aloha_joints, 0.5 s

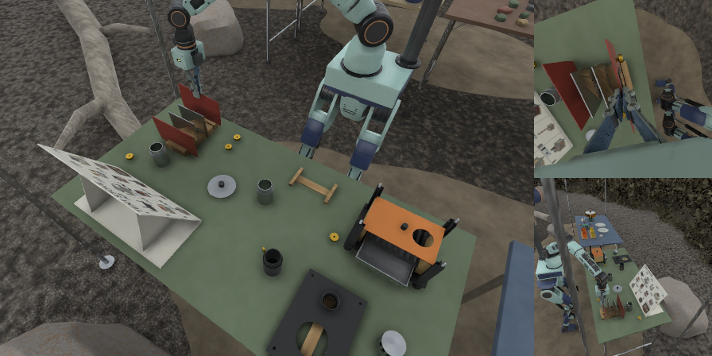R joints 57 50 5 73 -3 57 38, 389 -490 176, 1 2 -100, -100 1 -1, 2. Torso joints 357. Base. Camera 1024 240 866, -50 -33 -80, -55 84 0
[0.999, 0.867, 0.087, 1.283, -0.055, 0.998, 0.665, 0.02, 0.357, 0.000, 0.000, 0.000]

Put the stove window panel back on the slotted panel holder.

[1.031, 0.900, 0.122, 1.269, -0.070, 0.998, 0.657, 0.00, 0.357, 0.000, 0.000, 0.000]
